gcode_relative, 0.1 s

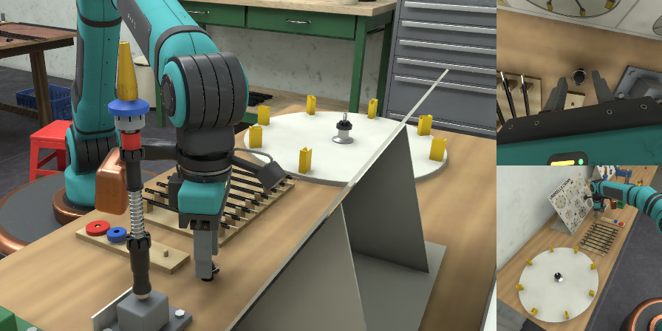R 895 -255 25, 0 0 -100, 66 -75 0, 43. Camera 1351 -613 403, -67 63 -39, 68 73 2

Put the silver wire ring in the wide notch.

G91 G1 X0.3 Y0.8 Z-0.6 A0.0 B0.0 C0.0 S40.2
